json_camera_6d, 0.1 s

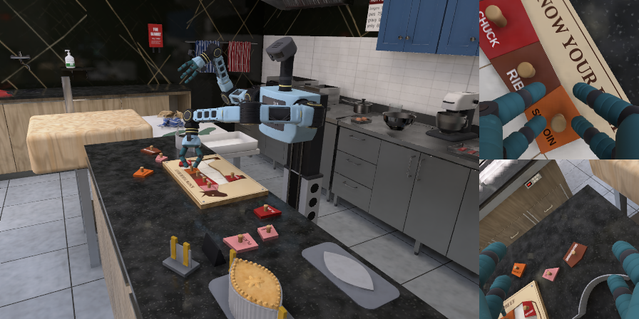R -305 -459 1831, -75 65 -10, -4 10 99, 98, tips 19 -57 132, 19 58 132, -19 58 132, -19 -58 132. L -221 24 1524, -2 100 -7, -100 -2 2, 24, tips 19 20 131, 19 -20 131, -19 -20 131, -19 20 131. Base. Camera 612, 3 -94 -34
{"right": {"position": [-0.305, -0.459, 1.831], "rotation": [-0.655, -0.754, 0.050, -0.041, 0.101, 0.994], "gripper": 0.098, "thumb": [0.019, -0.057, 0.132], "index": [0.019, 0.058, 0.132], "middle": [-0.019, 0.058, 0.132], "ring": [-0.019, -0.058, 0.132]}, "left": {"position": [-0.221, 0.024, 1.524], "rotation": [-0.017, -0.068, -0.998, -1.000, -0.022, 0.019], "gripper": 0.024, "thumb": [0.019, 0.020, 0.131], "index": [0.019, -0.020, 0.131], "middle": [-0.019, -0.020, 0.131], "ring": [-0.019, 0.020, 0.131]}, "base": [0.000, 0.000, 0.000]}

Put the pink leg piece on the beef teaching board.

{"right": {"position": [-0.305, -0.459, 1.831], "rotation": [-0.654, -0.755, 0.049, -0.041, 0.101, 0.994], "gripper": 0.082, "thumb": [0.019, -0.047, 0.131], "index": [0.019, 0.048, 0.131], "middle": [-0.019, 0.048, 0.131], "ring": [-0.019, -0.048, 0.131]}, "left": {"position": [-0.207, -0.015, 1.495], "rotation": [-0.105, -0.074, -0.992, -0.993, -0.053, 0.109], "gripper": 0.024, "thumb": [0.019, 0.020, 0.131], "index": [0.019, -0.020, 0.131], "middle": [-0.019, -0.020, 0.131], "ring": [-0.019, 0.020, 0.131]}, "base": [0.000, 0.000, 0.000]}
